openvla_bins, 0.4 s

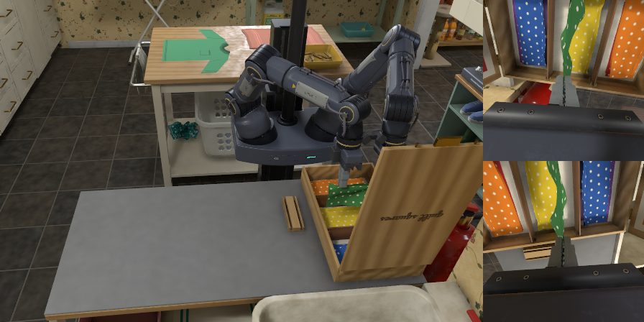R 290 61 1160, -1 86 50, 10 50 -86, 2. L 412 55 1171, 0 86 50, -11 -50 86, 2. Base. Camera 946, 2 -78 -62

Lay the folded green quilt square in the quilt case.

133 150 137 122 127 126 0 133 150 138 123 128 128 0 128 128 128
